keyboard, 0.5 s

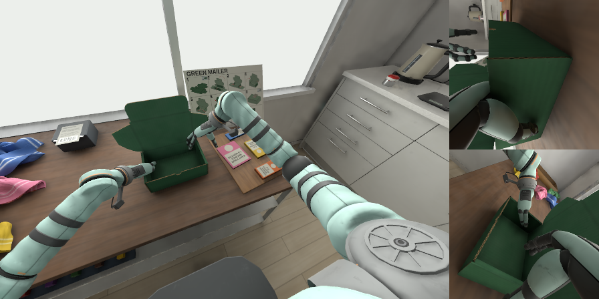R -54 434 392, 0 100 0, -99 0 -13, 81, tips 13 -10 103, 18 89 104, 3 90 105. L -276 523 336, -30 75 59, -85 7 -52, 9, tips 12 -30 105, 14 -50 105, 4 -52 105. Base. Head -22 39. Camera 1314, 5 75 66, 100 -7 0

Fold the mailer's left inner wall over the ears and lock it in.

L> z21 thumb 1 13 0 index 2 -9 1 middle 0 -9 0
